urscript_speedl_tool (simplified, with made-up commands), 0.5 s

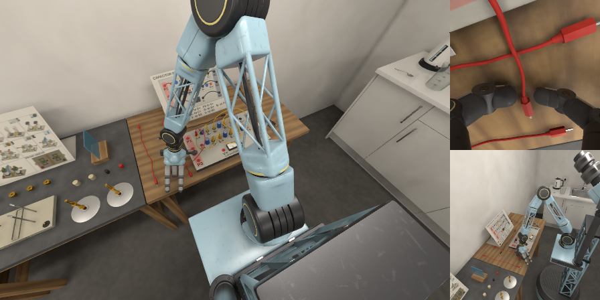R -258 785 411, -19 98 -9, 11 -6 -99, 18, tips 0 -21 157, 30 125 157, 0 20 160, -30 125 157. Base. Camera 789, 0 83 56, 100 0 0

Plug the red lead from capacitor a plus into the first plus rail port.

speedl(in_tool([0.000, 0.000, 0.000, 0.00, 0.00, 0.00]), a=5)
rq_move(239)
set_thumb([0.000, 0.007, -0.001])
set_index([0.000, 0.000, 0.000])
set_middle([0.000, -0.014, 0.000])
set_ring([0.000, 0.000, 0.000])
set_base([0.000, 0.000, 0.000])
